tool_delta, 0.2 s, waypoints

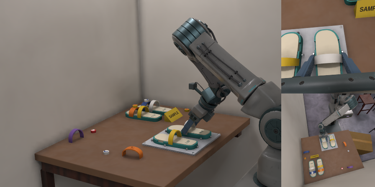R 161 629 1707, -49 81 32, 55 0 84, 66. Base. Camera 665, -1 27 96, 100 5 0

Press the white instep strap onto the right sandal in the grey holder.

R502500497500500500490 B500500500
